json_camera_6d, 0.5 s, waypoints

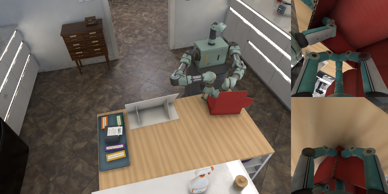R 552 31 1784, 10 84 53, 99 -13 2, 9, tips 0 -16 131, 12 7 128, -5 6 133. L 542 52 1684, -37 65 66, 90 44 8, 0, tips 0 5 131, 6 -5 131, -6 -5 131. Base. Camera 1370, -8 -69 -72
{"right": {"position": [0.552, 0.031, 1.784], "rotation": [-0.090, -0.527, 0.845, 0.991, -0.134, 0.022], "gripper": 0.009, "thumb": [0.000, -0.016, 0.131], "index": [0.012, 0.007, 0.128], "middle": [-0.005, 0.006, 0.133]}, "left": {"position": [0.542, 0.052, 1.684], "rotation": [0.241, -0.624, 0.743, 0.896, 0.437, 0.076], "gripper": 0.000, "thumb": [0.000, 0.005, 0.131], "index": [0.006, -0.005, 0.131], "middle": [-0.006, -0.005, 0.131]}, "base": [0.000, 0.000, 0.000]}

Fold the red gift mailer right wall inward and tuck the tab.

{"right": {"position": [0.553, 0.033, 1.786], "rotation": [-0.097, -0.530, 0.843, 0.990, -0.140, 0.025], "gripper": 0.000, "thumb": [0.000, -0.002, 0.123], "index": [-0.003, -0.003, 0.116], "middle": [0.018, -0.002, 0.109]}, "left": {"position": [0.542, 0.063, 1.698], "rotation": [0.240, -0.631, 0.737, 0.898, 0.433, 0.078], "gripper": 0.000, "thumb": [0.000, -0.005, 0.126], "index": [-0.007, 0.004, 0.122], "middle": [0.008, 0.005, 0.121]}, "base": [0.000, 0.000, 0.000]}
